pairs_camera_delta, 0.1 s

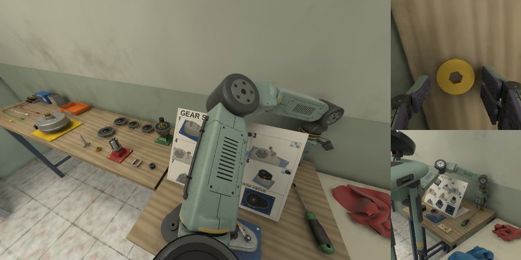R 424 134 584, 0 78 62, -52 53 -67, 65. Base. Camera 1357, 0 -78 -62

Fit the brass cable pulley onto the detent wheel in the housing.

position x=+0 y=+5 z=+4 | base forward=+0 left=+0 turn_left=+0.0
